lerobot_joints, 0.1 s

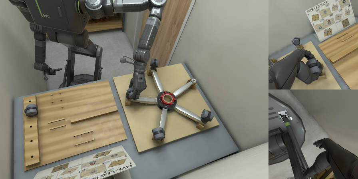R joints -21 4 -2 58 6 -66 60, -43 -211 488, -65 53 -54, 3 -69 -72, 96, tips 15 -12 123, 21 106 124, 4 106 125, -12 107 122, -28 104 102. L joints 66 111 -95 119 59 -25 59, 304 502 951, 12 -23 -96, -90 -44 -1, 43, tips 12 -17 124, 24 -75 125, 6 -76 125, -10 -43 56, -22 -42 51. Torso joints 361. Base. Camera 818 522 1776, -55 -1 -84, -18 98 11
{"right_j1.pos": -21.5, "right_j2.pos": 4.4, "right_j3.pos": -2.4, "right_j4.pos": 58.1, "right_j5.pos": 5.9, "right_j6.pos": -66.4, "right_j7.pos": 60.0, "right_grip.pos": 100, "right_thumb_x.pos": 15.1, "right_thumb_y.pos": -12.1, "right_thumb_z.pos": 123.1, "right_index_x.pos": 21.1, "right_index_y.pos": 105.7, "right_index_z.pos": 124.2, "right_middle_x.pos": 4.0, "right_middle_y.pos": 106.4, "right_middle_z.pos": 125.3, "right_ring_x.pos": -12.5, "right_ring_y.pos": 106.7, "right_ring_z.pos": 121.6, "right_little_x.pos": -28.0, "right_little_y.pos": 104.4, "right_little_z.pos": 102.2, "left_j1.pos": 65.8, "left_j2.pos": 111.0, "left_j3.pos": -95.2, "left_j4.pos": 118.9, "left_j5.pos": 58.9, "left_j6.pos": -24.6, "left_j7.pos": 59.3, "left_grip.pos": 45, "left_thumb_x.pos": 12.4, "left_thumb_y.pos": -17.4, "left_thumb_z.pos": 123.8, "left_index_x.pos": 24.2, "left_index_y.pos": -75.2, "left_index_z.pos": 125.0, "left_middle_x.pos": 6.3, "left_middle_y.pos": -75.8, "left_middle_z.pos": 125.0, "left_ring_x.pos": -10.0, "left_ring_y.pos": -43.2, "left_ring_z.pos": 56.0, "left_little_x.pos": -21.9, "left_little_y.pos": -41.7, "left_little_z.pos": 50.8, "t1.pos": 360.7, "forward.pos": 0.0, "left.pos": 0.0, "turn_left.pos": 0.0}

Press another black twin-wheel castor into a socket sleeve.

{"right_j1.pos": -21.4, "right_j2.pos": 4.3, "right_j3.pos": -2.4, "right_j4.pos": 58.3, "right_j5.pos": 5.8, "right_j6.pos": -66.8, "right_j7.pos": 60.1, "right_grip.pos": 100, "right_thumb_x.pos": 14.9, "right_thumb_y.pos": -12.0, "right_thumb_z.pos": 123.1, "right_index_x.pos": 21.1, "right_index_y.pos": 105.6, "right_index_z.pos": 124.3, "right_middle_x.pos": 3.9, "right_middle_y.pos": 106.3, "right_middle_z.pos": 125.3, "right_ring_x.pos": -12.6, "right_ring_y.pos": 106.7, "right_ring_z.pos": 121.6, "right_little_x.pos": -28.2, "right_little_y.pos": 104.3, "right_little_z.pos": 102.2, "left_j1.pos": 66.8, "left_j2.pos": 108.8, "left_j3.pos": -98.4, "left_j4.pos": 118.2, "left_j5.pos": 54.1, "left_j6.pos": -24.3, "left_j7.pos": 63.6, "left_grip.pos": 29, "left_thumb_x.pos": 19.1, "left_thumb_y.pos": -65.2, "left_thumb_z.pos": 104.2, "left_index_x.pos": 21.6, "left_index_y.pos": -50.9, "left_index_z.pos": 118.2, "left_middle_x.pos": 5.5, "left_middle_y.pos": -51.8, "left_middle_z.pos": 116.4, "left_ring_x.pos": -10.1, "left_ring_y.pos": -43.4, "left_ring_z.pos": 55.9, "left_little_x.pos": -21.3, "left_little_y.pos": -41.3, "left_little_z.pos": 51.1, "t1.pos": 360.1, "forward.pos": 0.0, "left.pos": 0.0, "turn_left.pos": 0.0}
